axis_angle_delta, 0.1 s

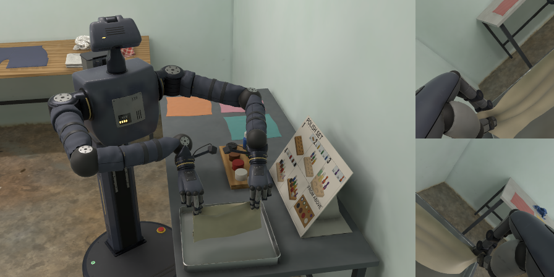R 586 -14 168, 18 -10 -98, 93 -32 20, 0, tips 11 39 123, 24 45 124, 6 53 124, -10 43 56, -22 42 51. L 670 163 157, 17 -9 -98, -78 59 -19, 0, tips 17 -34 124, 24 -48 125, 8 -47 126, -10 -43 56, -22 -42 51. Base. Camera 1489 -616 1070, -70 50 -50, 59 81 -1

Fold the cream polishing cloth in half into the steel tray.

right position: 2.4 -0.9 -0.3; rotation: -0.01 0.01 -1.00 1.0; thumb: 0.6 1.9 -0.7; index: -0.4 -0.8 -0.3; middle: 0.0 -0.7 -0.3; ring: -0.1 0.0 0.0; little: 0.0 0.0 0.0
left position: 2.7 -0.9 -0.6; rotation: -0.11 -0.43 -0.90 1.1; thumb: 0.1 -2.2 -0.8; index: -0.4 1.0 -0.4; middle: -0.4 1.0 -0.6; ring: 0.0 0.0 0.0; little: 0.1 0.1 0.1
